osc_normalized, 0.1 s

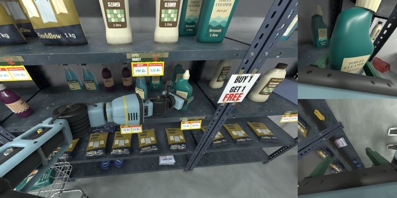R 273 -332 649, 49 20 -85, -87 9 -48, 110. L 688 -86 1008, 78 -60 -19, -61 -79 1, 87. Base. Head 10 39. Camera 176 15 1371, 77 14 -63, 17 -98 0

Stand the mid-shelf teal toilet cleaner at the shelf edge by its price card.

[0.000, 0.000, 0.000, 0.000, 0.000, 0.000, -1.00, 0.011, -0.045, -0.010, 0.000, 0.002, 0.113, -0.24, 0.000, 0.000, 0.000, 0.000, 0.000]
